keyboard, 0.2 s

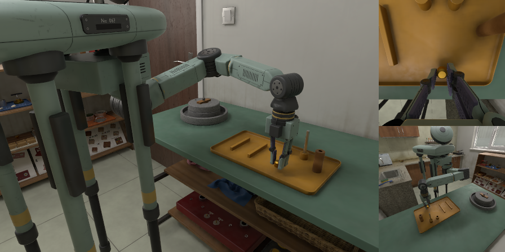R 272 426 701, 1 100 0, 68 -1 -73, 22. Base. Camera 474, -1 39 92, 100 4 0

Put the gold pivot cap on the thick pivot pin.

> a16 r11 w41 x11
